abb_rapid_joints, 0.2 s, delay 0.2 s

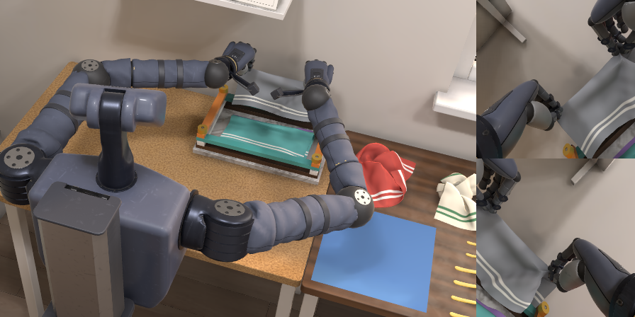R joints 71 49 -60 88 -143 40 -147, 747 -277 968, 59 0 -81, 79 21 58, 0, tips 15 33 122, 21 45 124, 5 43 124, -13 47 122, -28 49 110. L joints 94 3 -95 68 24 -56 73, 745 -90 969, 59 -1 -80, -78 24 -58, 0, tips 14 -40 122, 21 -46 124, 2 -46 125, -13 -47 122, -28 -49 110. Torso joints 560. Base. Camera -839 -427 2144, 71 15 -69, 28 -96 8
T_ROB_R: MoveAbsJ [71.1,49.3,-60.4,87.6,-143.0,40.3,-147.1], vmax, fine, tool0;
T_ROB_R: g_MoveTo 0.0;
T_ROB_R: Set_thumb [14.6,33.0,122.4];
T_ROB_R: Set_index [21.4,44.8,123.8];
T_ROB_R: Set_middle [5.4,43.5,123.6];
T_ROB_R: Set_ring [-12.6,47.0,121.9];
T_ROB_R: Set_little [-27.6,48.5,109.5];
T_ROB_L: MoveAbsJ [93.8,3.1,-94.6,68.0,24.1,-56.3,73.0], vmax, fine, tool0;
T_ROB_L: g_MoveTo 0.0;
T_ROB_L: Set_thumb [13.9,-40.4,121.5];
T_ROB_L: Set_index [20.6,-46.0,124.2];
T_ROB_L: Set_middle [2.5,-46.1,125.1];
T_ROB_L: Set_ring [-12.9,-47.4,121.6];
T_ROB_L: Set_little [-28.0,-48.7,109.5];
Set_torso [559.7];
Set_base [0.0,0.0,0.0];

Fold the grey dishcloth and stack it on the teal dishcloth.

T_ROB_R: MoveAbsJ [71.4,49.4,-60.6,87.6,-142.4,40.7,-147.5], vmax, fine, tool0;
T_ROB_R: Set_thumb [18.5,59.5,110.8];
T_ROB_R: Set_index [18.1,29.1,116.0];
T_ROB_R: Set_middle [5.0,37.6,119.4];
T_ROB_R: Set_ring [-12.6,47.4,121.6];
T_ROB_L: MoveAbsJ [93.7,3.3,-94.5,68.4,24.3,-56.5,73.1], vmax, fine, tool0;
T_ROB_L: Set_thumb [19.2,-64.0,109.6];
T_ROB_L: Set_index [18.9,-29.1,115.7];
T_ROB_L: Set_middle [5.4,-37.7,120.1];
T_ROB_L: Set_ring [-12.9,-47.3,121.6];
T_ROB_L: Set_little [-27.9,-48.7,109.5];
Set_base [-0.1,0.0,0.0];
